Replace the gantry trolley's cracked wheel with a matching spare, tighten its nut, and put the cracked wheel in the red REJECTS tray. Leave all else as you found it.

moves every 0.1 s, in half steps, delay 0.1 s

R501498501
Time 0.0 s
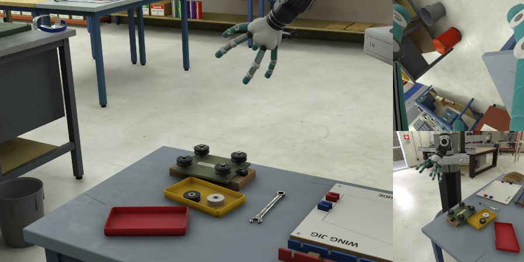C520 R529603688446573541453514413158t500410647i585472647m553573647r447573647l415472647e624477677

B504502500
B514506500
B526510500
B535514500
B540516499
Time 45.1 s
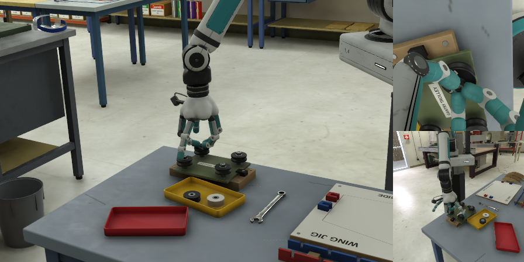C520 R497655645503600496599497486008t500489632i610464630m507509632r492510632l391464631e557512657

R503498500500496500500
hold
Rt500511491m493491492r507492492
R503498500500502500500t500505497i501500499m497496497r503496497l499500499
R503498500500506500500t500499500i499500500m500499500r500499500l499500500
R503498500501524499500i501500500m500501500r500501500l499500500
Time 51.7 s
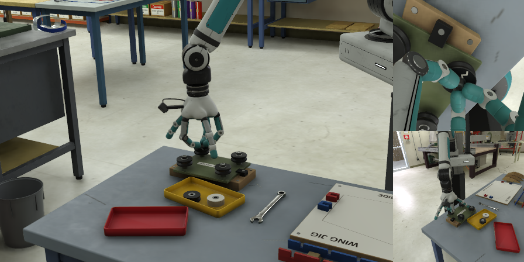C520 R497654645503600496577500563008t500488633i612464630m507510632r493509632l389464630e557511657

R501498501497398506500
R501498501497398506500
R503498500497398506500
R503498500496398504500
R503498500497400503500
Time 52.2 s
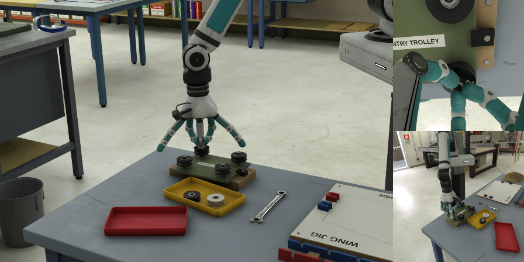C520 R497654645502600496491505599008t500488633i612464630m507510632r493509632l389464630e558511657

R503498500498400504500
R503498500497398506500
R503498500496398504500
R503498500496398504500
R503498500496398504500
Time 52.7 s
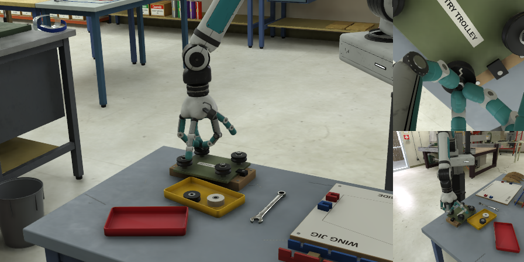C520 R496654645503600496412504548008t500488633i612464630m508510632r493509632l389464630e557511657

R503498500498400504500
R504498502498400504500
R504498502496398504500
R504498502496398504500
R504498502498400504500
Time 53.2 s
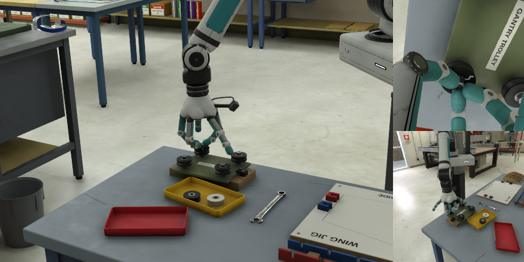C520 R496654645503600495411500454008t500488633i612464630m507510632r493510632l389464630e557511657

R504498502498400504500
R504498502496398504500
R504498502496398504500
R504498502498398504500
R504498502498398504500
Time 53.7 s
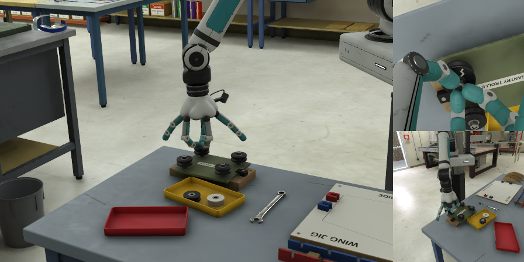C520 R497654644503600495489496401008t500488633i612464630m507511632r492509632l389464630e557511657

R503498503496400504500
R503498503496400504500
R501498501497398506500
R501498501497398506500
R501498501498406504500
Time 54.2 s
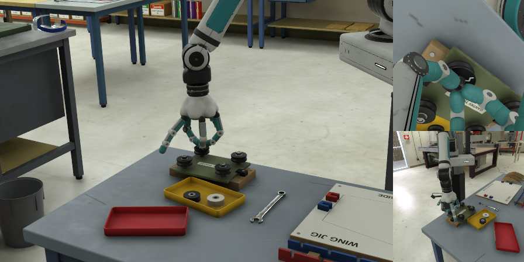C520 R497654644503600495576495435008t500488633i612464630m506511632r491509633l389464630e557511657

R503498500498420504500
R503498500497448503500
R501498501499480501500
R501498501500496500500
hold
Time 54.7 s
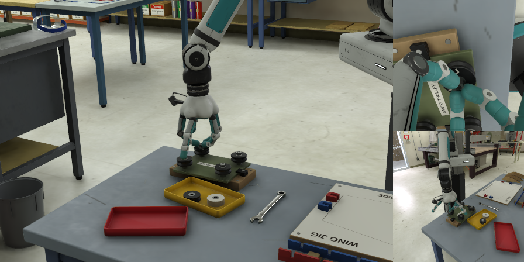C520 R497654645503600496599497490008t500488633i612464630m506511632r491509633l389464630e558511657

Rt500513488m494489490r509490490
R503498500500502500500t500506495m497495496r504495496
R503498500500504500500t500499500m500499500r500499500
R501500501500522500500m500501500r500501500
R501500501501548499500t500499500m501501500r499501500
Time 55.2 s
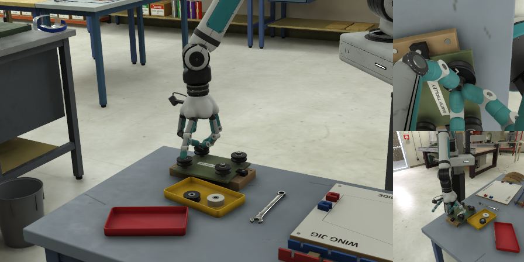C520 R497654644503600496599497487009t500487633i612464630m506511632r491509633l389464630e558511657

R501498501502574496500m501501500r499501500
R501498501502592496500t500498500m501502500r498502500
R503500503502600496500t500496500m502504500r497504500
R504498502503602494500t500495500m502503500r498503500
R501498501503602494500t500497500r499502500
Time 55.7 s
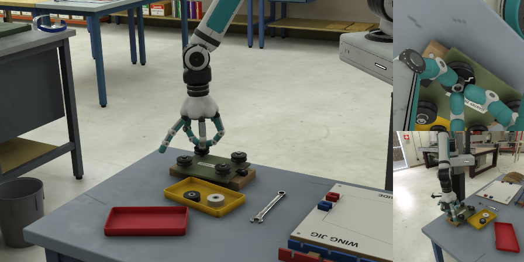C520 R497654645503600495559494420017t500483633i612464630m508514632r489512633l389464630e557511657

R500498500504604496500m501500500r500501500
R501498501504604496500t500501500i501500499m501500500r501501500l500500501
R501498501502602496500m501500500
R501498501502602496500l500500501
R501498501503602494500l499499499
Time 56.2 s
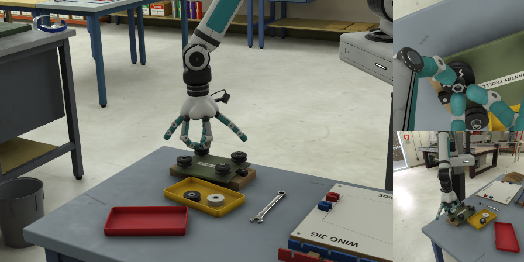C520 R497654645503600495465497406020t500482633i612464629m510515632r489514633l388464630e558511657

R501498501503602494500
R501498501503602497500
R501498501503604497500
R501498501503604494500
R501498501503602494500
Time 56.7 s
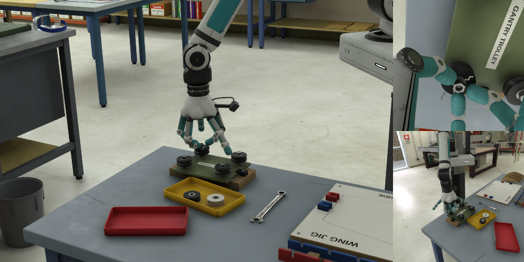C520 R497654644503600496402502478020t500482633i612464629m510515632r489514633l387463629e558511657

R501498501502602496500
R501498501502602496500
R501498501502602496500
R501500501504602496500
R501498501504602496500
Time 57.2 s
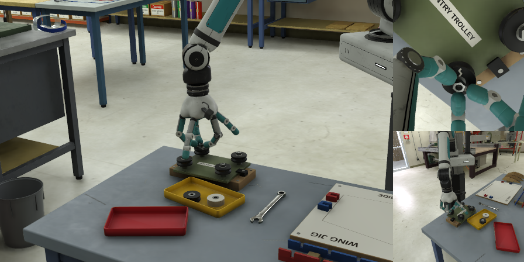C520 R497654644503600495428505569020t500482633i612464629m510515632r489514633l387463629e557511657

R501498501502604496500
R503498503502604496500
R503498503503602494500
R501498501503594497500
R500498500503584497500
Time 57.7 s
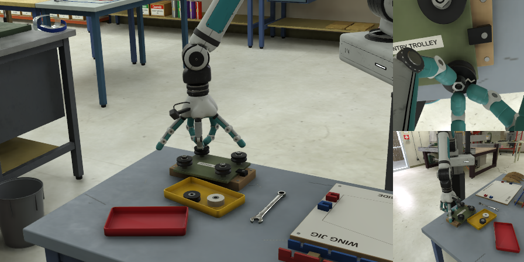C520 R497654645503600496518504598020t500482633i612464629m510515632r489514633l387463629e557511657

R503498500501558499500
R501498501500524500500
R501498501
hold
Rt500501500r501500500
R501500501500500500500t500504500m498497500r503497500
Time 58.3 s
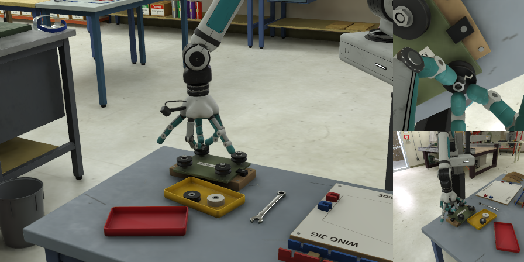C520 R497654644502600495551503586019t500482633i612464629m510515632r489514633l387463629e558511657

R501500501500504500500t500505500m497496500r503496500
R501498501500506500500t500505500m497496500r503496500
Rt500506500m497496500r503495500
R501498501500502500500t500501499m500499499r501499499
Rt500505495i499500501m498496496r503496496l502501503
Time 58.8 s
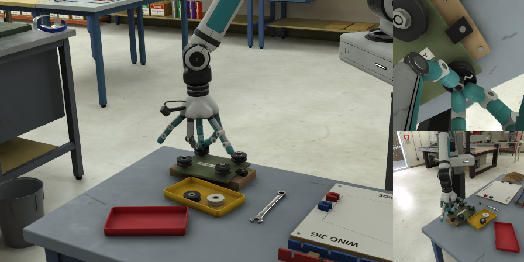C520 R497654644502600496553503585010t500487634i612464629m508511634r492511634l387463629e558511657

R501500501500502500500t500508492i497501503m496494494r505494493l505502505
Rt500510491i494502505m494492493r506492492l506502505
R501498501500502500500t500509493i494502505m495493494r505493493l508503507
Ri494502505m494493494l506502505
Ri494502505l504501503
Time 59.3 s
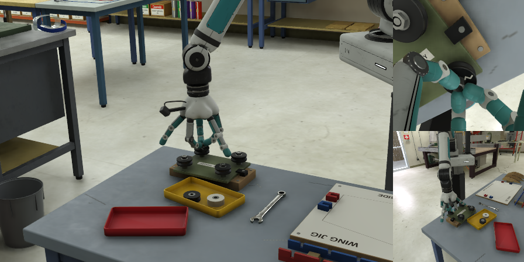C520 R497654644502600496555502584009t500488632i607465634m508510632r493510632l396466637e557511657

Ri494502504l503501502
Ri497501502l498499498
Ri505498496
hold
Rl497499497
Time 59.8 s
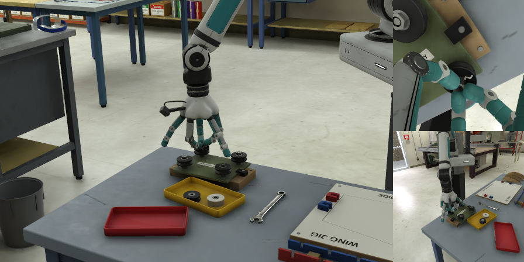C520 R497654644502600496555502584009t500488632i604466636m508510632r493510632l397466637e557511657

Ri504499496l497499497
Ri504499496l497499497
Ri504499496l496499496
Ri503499497l495499496
hold
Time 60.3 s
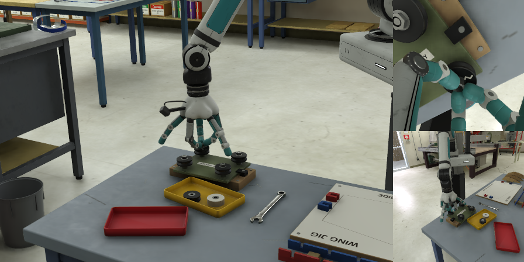C520 R497654644502600496555502584009t500488632i610464630m508510632r493510632l393465633e557511657

hold
R501498501499470501500
R501498501499438501500
R501498501497418503500
R501498501496406504500
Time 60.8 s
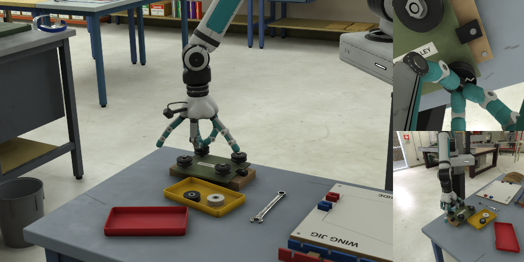C520 R497654644503600496526503596009t500488632i610464630m507511632r492510632l389464631e557512657

R501498501497402506500
R501498501497402506500
R501498501498400504500
R501498501498400504500
R501498501496400504500
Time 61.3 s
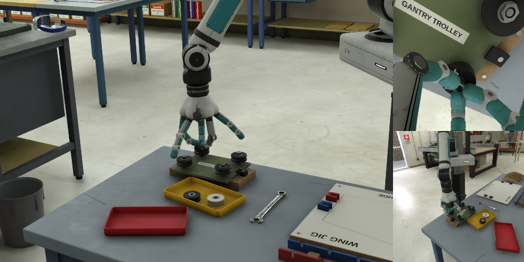C520 R497654644503600496437505577009t500488632i610464630m507511632r492510632l389464631e557511657

R501498501496400504500
R501498501497400506500
R501498501498400504500
R501498501498402504500
R501498501496402504500
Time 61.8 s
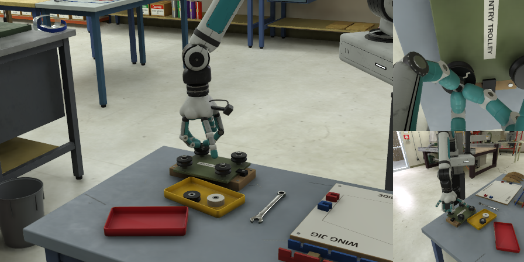C520 R497654644503600496400502492009t500488632i610464630m507511632r492510632l389464631e557511657

R501498501496400504500
R501498501497400506500
R501498501497400506500
R501498501498400504500
R501500501498400504500
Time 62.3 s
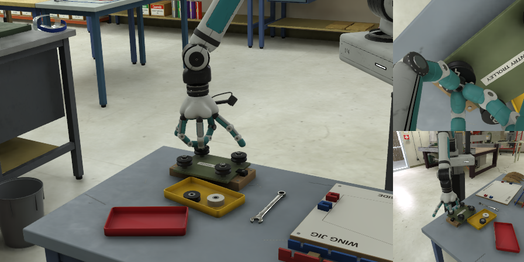C520 R496654645503600495449497414009t500489632i610464630m507511632r492510632l389464631e557511657

R501500501497400506500
R501500501496400504500
R501500501497400503500
R501500501497402506500
R503500500497402506500
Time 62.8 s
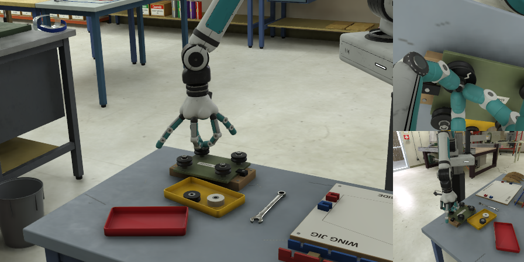C520 R496654644503600496542495409008t500489632i610464630m507511632r492510632l389464631e557512657

R503498503497402506500
R501498501498410504500
R501498501497422503500
R501496501497440503500
R501494501500458503500
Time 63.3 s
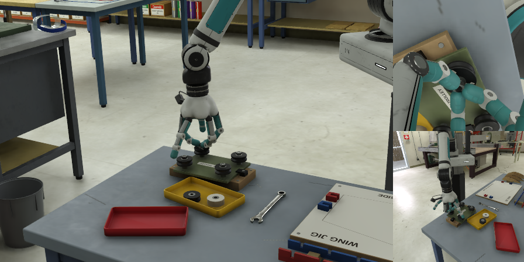C520 R497654644503600495595496471008t500489632i610464630m507511632r492510632l389464631e557512657

R501492501500472503500
R501490501499482501500
Rl499499498
R501492501500498500500t500507494
hold
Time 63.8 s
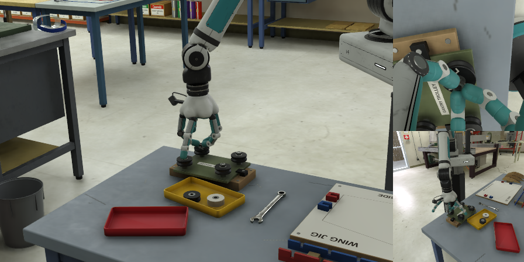C520 R497654644503600496599497490008t500488633i610464630m506510632r492509632l389464630e558511657

Rr505494494
Rt500506495m497495496r504495496l499500499
R501494501499502501500t500503498i501500500m499498498r502498498l499500500
R501494501499506501500t500500499i500499500m500501500r500501500
R501496501501526499500t500499500i499500500m500501500
R501498501503550497500t500499500m501501500r499501500l501500500
R501500501503574497500t500498500m501501500r499501500l501500500
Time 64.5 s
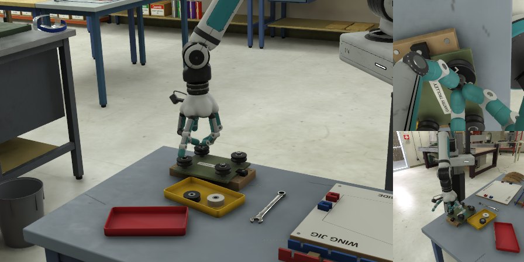C520 R497653645503600496598496481009t500487633i610464630m507511632r492510632l389464630e558511657

R501500501502592496500t500496500i502500499m502503500r498503500
R503500500502600496500t500495499i502500500m503503500r498504500l498500499
R503498503502602496500i500500501
R503498503503602494500i501500500m502502501r499502501
R501498501503602494500i502499498
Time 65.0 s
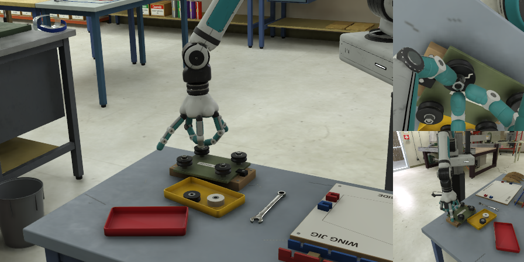C520 R497653644503600495549495413018t500482632i611464631m510514632r490514632l388464629e558511657

R500500500504602496500
R501500501504602496500
R501500501502602496500l500499500
R501498501502602496500
R501498501503602494500
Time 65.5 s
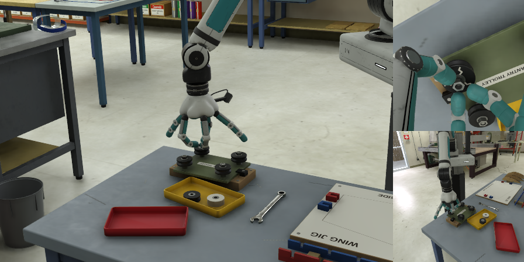C520 R496653644503600496455497411020t500482632i612463629m511515633r489514633l388464629e558511657

R501498501503602494500
R501500501503602497500
R501500501503602497500
R503498500502600496500
R503498503502600496500
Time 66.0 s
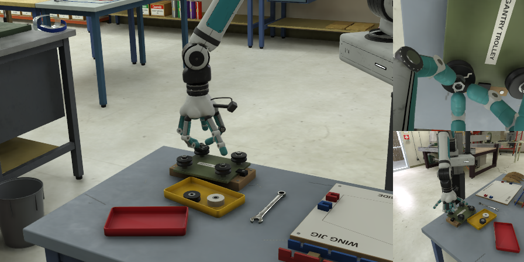C520 R496654644502600496401502489020t500482632i613463629m511515633r489514633l388463629e558511657

R503498503503602494500
R501498501503602494500
R500500500502602496500
R501500501503602497500
R503498503504602496500
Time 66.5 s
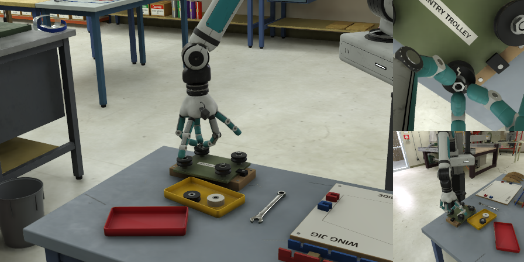C520 R496654644503600495435505576020t500482632i613463629m511515633r489514633l388463629e558511657

R503498500502602496500
R501500501502602496500
R501500501503600494500
R501498501502590496500
R501498501503574497500
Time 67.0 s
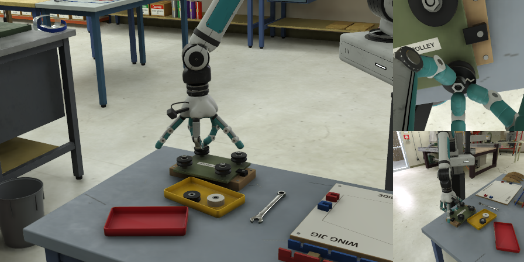C520 R497654645503600495528503596020t500482632i613463629m511515633r489514633l388463629e557511657

R501498501501544499500
hold
R501498501500502500500
hold
hold
